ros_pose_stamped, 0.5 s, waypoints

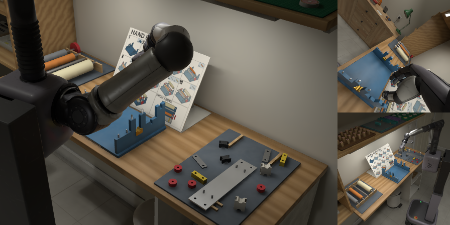R 411 -113 1120, 1 -6 -100, 33 94 -5, 29, tips 12 18 105, 17 60 105, 3 60 105, -11 61 102. Base. Camera -654 -753 1779, 75 38 -54, 46 -89 2
pose: {position: {x: 0.4111, y: -0.1128, z: 1.1198}, orientation: {x: 0.166, y: 0.986, z: -0.028, w: 0.010}}
gripper: {position: 0.0293}
thumb: {thumb_x: 0.0121, thumb_y: 0.0183, thumb_z: 0.1048}
index: {index_x: 0.0174, index_y: 0.0601, index_z: 0.1053}
middle: {middle_x: 0.0030, middle_y: 0.0601, middle_z: 0.1052}
ring: {ring_x: -0.0109, ring_y: 0.0615, ring_z: 0.1022}
base: {forward: 0.0000, left: 0.0000, turn_left: 0.000}

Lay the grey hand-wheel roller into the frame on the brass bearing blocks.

pose: {position: {x: 0.5145, y: -0.1826, z: 1.0873}, orientation: {x: 0.438, y: 0.884, z: -0.055, w: 0.156}}
gripper: {position: 0.0295}
thumb: {thumb_x: 0.0123, thumb_y: 0.0181, thumb_z: 0.1048}
index: {index_x: 0.0173, index_y: 0.0602, index_z: 0.1052}
middle: {middle_x: 0.0030, middle_y: 0.0602, middle_z: 0.1051}
ring: {ring_x: -0.0109, ring_y: 0.0613, ring_z: 0.1022}
base: {forward: 0.0000, left: 0.0002, turn_left: 0.000}
